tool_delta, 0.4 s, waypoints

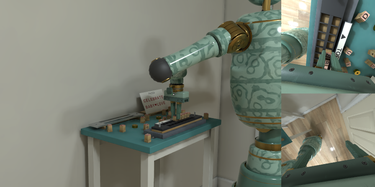R 728 96 2038, 0 100 0, 78 0 62, 110. L 167 379 1577, 0 100 0, -76 0 64, 17. Base. Camera 438, 0 17 99, 100 -1 0

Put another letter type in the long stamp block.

R500500500 L500500500500500500515
